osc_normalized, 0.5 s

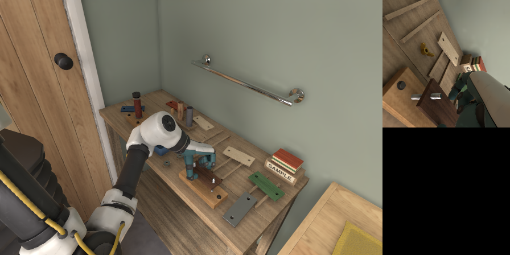R 354 -459 61, -23 -38 -90, 87 -50 -1, 26, tips 17 19 108, 17 75 108, 6 45 64, -10 43 56, -22 41 52. Base. Camera -97 -553 572, 77 24 -59, 33 -94 4

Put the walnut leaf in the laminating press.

[-0.003, 0.004, -0.203, -0.003, -0.009, -0.001, 0.77, -0.005, -0.079, 0.033, -0.011, 0.076, 0.038, 0.000, 0.001, -0.009, 0.000, 0.000, 0.000, -0.003, -0.003, -0.009, 0.000, 0.000, 0.000]
